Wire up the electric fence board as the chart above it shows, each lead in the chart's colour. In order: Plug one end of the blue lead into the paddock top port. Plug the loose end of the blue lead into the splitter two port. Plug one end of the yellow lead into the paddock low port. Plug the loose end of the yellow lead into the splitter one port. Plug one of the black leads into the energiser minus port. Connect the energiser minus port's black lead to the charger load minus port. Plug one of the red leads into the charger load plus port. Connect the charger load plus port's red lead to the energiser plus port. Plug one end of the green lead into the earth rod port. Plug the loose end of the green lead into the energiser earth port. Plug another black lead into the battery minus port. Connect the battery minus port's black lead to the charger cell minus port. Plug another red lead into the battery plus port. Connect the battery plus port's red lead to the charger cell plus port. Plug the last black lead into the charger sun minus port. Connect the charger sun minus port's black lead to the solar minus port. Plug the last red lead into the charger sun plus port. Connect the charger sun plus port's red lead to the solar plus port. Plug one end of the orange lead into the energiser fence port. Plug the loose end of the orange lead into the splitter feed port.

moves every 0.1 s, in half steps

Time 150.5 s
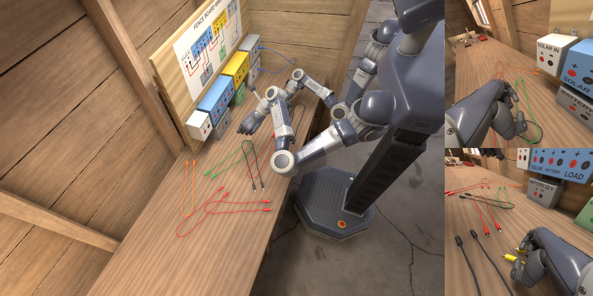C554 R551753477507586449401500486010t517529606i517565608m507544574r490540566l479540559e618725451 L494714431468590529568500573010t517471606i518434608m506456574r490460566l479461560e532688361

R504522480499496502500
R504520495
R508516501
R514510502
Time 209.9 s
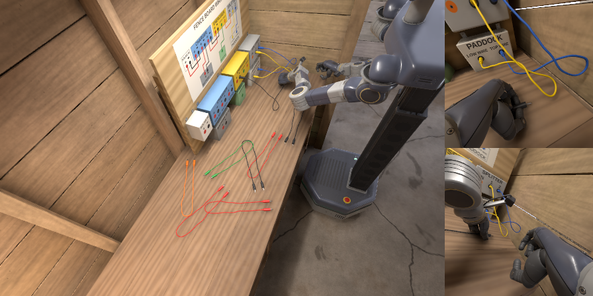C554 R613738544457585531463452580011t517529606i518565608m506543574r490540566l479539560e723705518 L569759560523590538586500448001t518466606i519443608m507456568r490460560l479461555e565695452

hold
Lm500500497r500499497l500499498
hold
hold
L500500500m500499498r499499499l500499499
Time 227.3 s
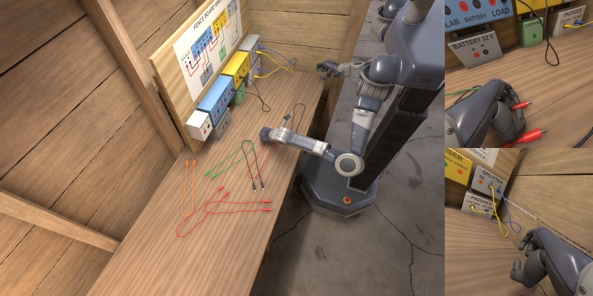C554 R612738543457585531463452580011t517529606i518565608m506543574r490540566l479539560e723705518 L529759452524590537584500446001t518465605i519442607m507457567r491460560l479460554e595705365

L502490501499494497500
L503484499499490497500m500500497r500499498l500499498
L503474499499486497500
L503454499498480495500e499490491
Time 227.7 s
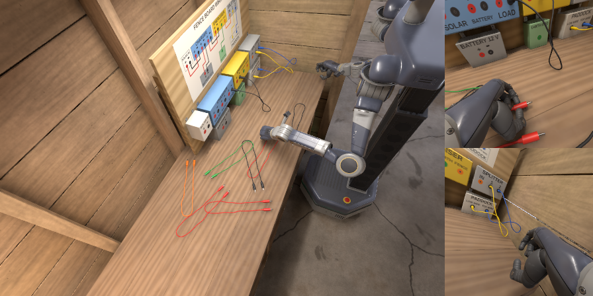C554 R612738543457585531463452580011t517529606i518565608m506543574r490540566l479539560e723705518 L530755452523590538589497454001t518465605i519442608m507457564r490459557l478459552e595704364

L502434501497472492500t501497499m500499499r500499499l500499499e493486491
L501422503496462490500t501496498i501506497
L501416503494454487500t501495498i501507497m500498499r499499499
L500418504495450485500t501493497i501508496r499499499
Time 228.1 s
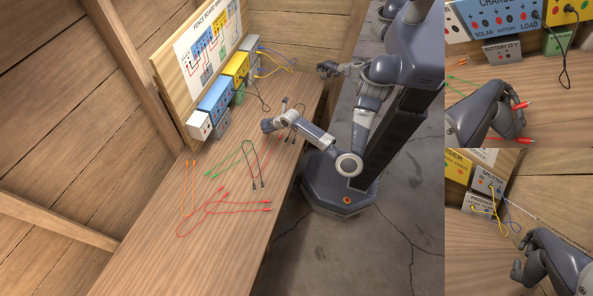C554 R612738543457585531463452580011t517529606i518565608m506543574r490540566l479539560e723705518 L529738452518589541598488482001t518466606i519443607m507455563r490458556l478458551e593703363

L499424504498448484500i501508496
L499426504500448483500t501491496i501509495e451490521
L499428504502448484500t502490495i502510494e441480524
L500428504502448486500e435476528
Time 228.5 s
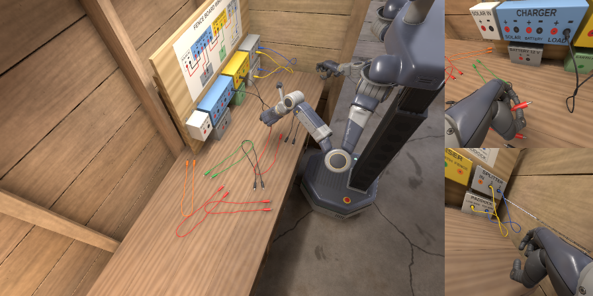C554 R612738543457585531463452580011t517529606i518565608m506543574r490540566l479539560e723705518 L528722453511587547595477520001t518465606i519444607m507455563r490457556l478458551e583701368

L500428506504450484500t502488494i502511494e433474533
L495432513506450485500e432470541
L485440520508448486500e430466551
L471452536508448486500e427466563
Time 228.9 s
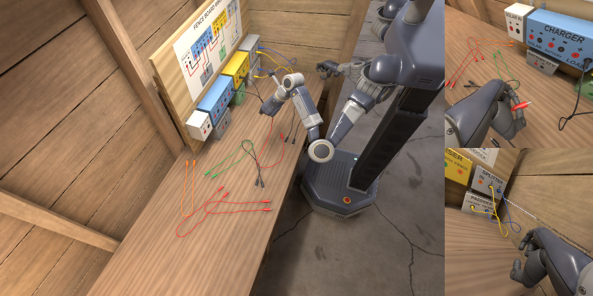C554 R612738543457585531463452580011t517529606i518565608m506543574r490540566l479539560e723705518 L525708456500584554578466553001t518465606i519444607m507455563r490457556l478458551e569694376

L457466554510450487500e427456570
L440478573511450489500e429446579
L430488584510450491500e438456594
L426502587509456493500e455472601
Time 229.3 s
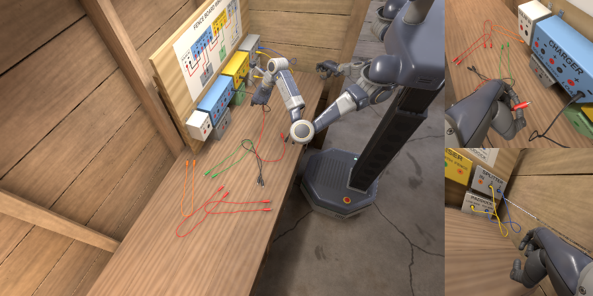C554 R612738543457585531463452580011t517529606i518565608m506543574r490540566l479539560e723705518 L510704473487581557551456574001t518465606i519444607m507455563r490457556l478458551e553685394

L428516583509466495500e471482594
L429526564507478499500e482486572
L431532543504490500500e490492552
L439528527502496501500e493490538
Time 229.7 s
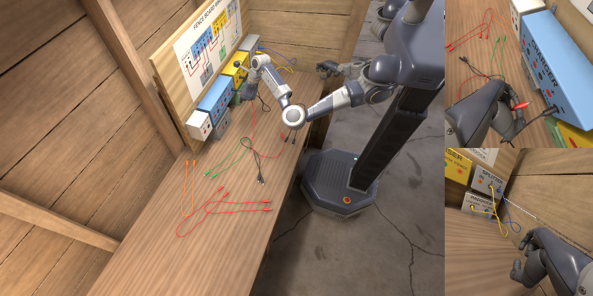C554 R612738544457585531463452580011t517529606i518565608m506543574r490540566l479539560e723705518 L495710486481579558538452579001t518465606i519444607m507455563r490457556l478458551e548681411

L454518518e497494529
L472510510e499498519
L484506507t502490496i502509495e500498511
Lt501494498i501506497
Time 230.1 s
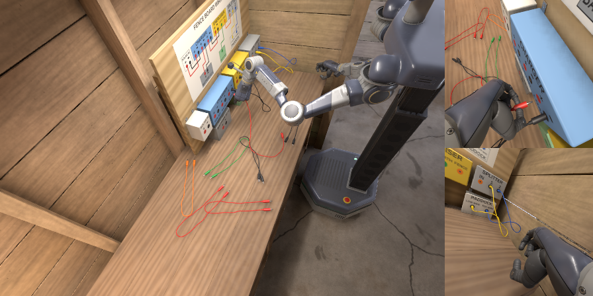C554 R612738543457585531463452580011t517529606i518565608m506543574r490540566l479539560e723705518 L489712488480579558539452579001t518465606i519444608m507455563r490457556l478458551e548680416

L498500499t501495498i501505498
hold
hold
hold
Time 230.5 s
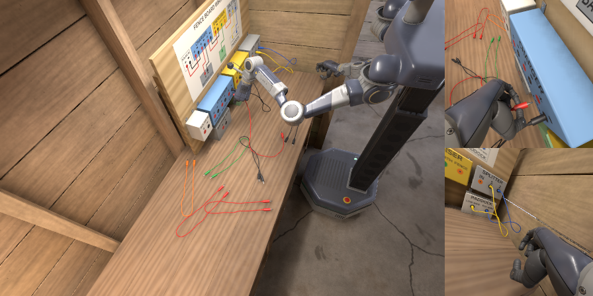C554 R612738543457585531463452580011t517529606i518565608m506543574r490540566l479539560e723705518 L488712488480579558539452579001t518466606i519443608m507455563r490457556l478458551e548680416

L497496503497494492500
L490494504493492486500
L489494506496494490500
L491498505
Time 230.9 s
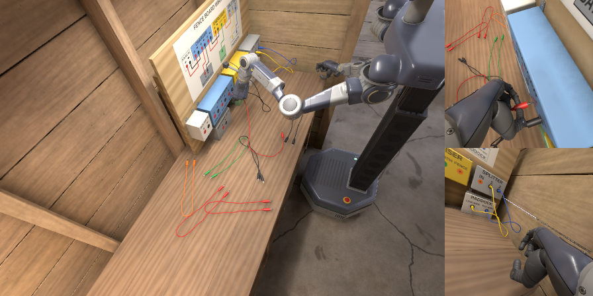C554 R612738544457585531463452580011t517529606i518565608m506543574r490540566l479539560e723705518 L486712489483582555532452582001t518466606i519443608m507455563r490457556l478458551e547676421

L492498503
L493496501
L493498501
L495500502
